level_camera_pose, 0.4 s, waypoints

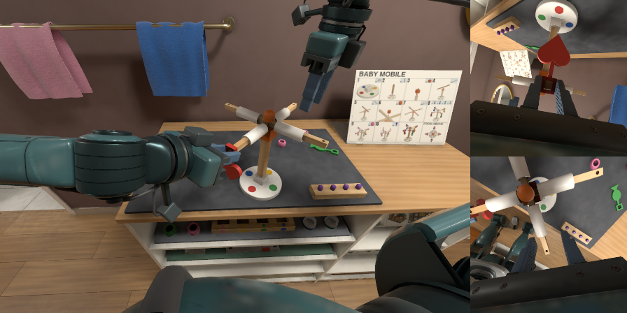R 160 159 358, -6 100 5, 68 1 73, 42. L -14 236 279, 56 49 66, -76 0 65, 24. Base. Head -17 41. Camera 1319, 0 66 75, 100 0 0
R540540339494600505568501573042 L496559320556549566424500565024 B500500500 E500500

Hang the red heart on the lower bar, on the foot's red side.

L499559323556549566424500565000
